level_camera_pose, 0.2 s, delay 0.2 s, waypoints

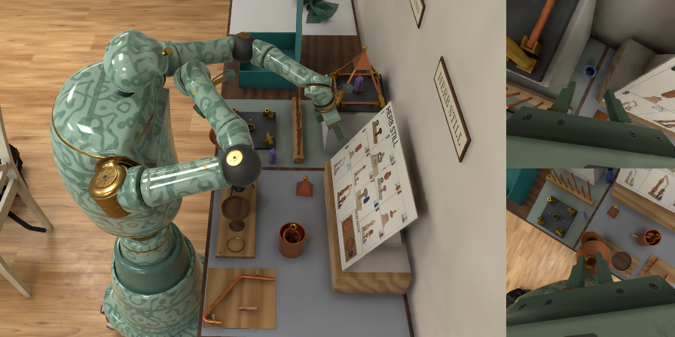R -92 1031 1083, 31 91 27, 66 0 -75, 19. L 265 1214 1221, 38 92 7, 20 -1 -98, 54. Base. Camera 1400, 0 76 66, 100 1 0
R477758521531591527566500425019 L566804555538592507520499402054 B500500500

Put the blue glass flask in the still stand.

R484759528530591527566500425000 L569811555
